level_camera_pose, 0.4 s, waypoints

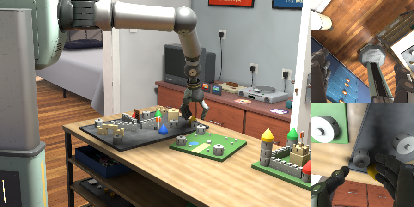R 192 543 1784, 10 97 21, -89 0 47, 53, tips 0 -36 145, 23 34 146, 0 35 147, -23 34 147. L -683 189 1934, 0 100 0, 99 0 -11, 126, tips 0 76 145, 23 -74 147, 0 -74 147, -23 -74 147. Base. Camera 613, 0 26 96, 100 -1 0
R548636696510597521411500547053t500500500i500500500m500500500r500500500 L329547734500600500599500489126t500500500i500500500m500500500r500500500 B500500500

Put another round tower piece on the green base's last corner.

R548643695510597520411500547045t500505500i500495500m500495500r500495500
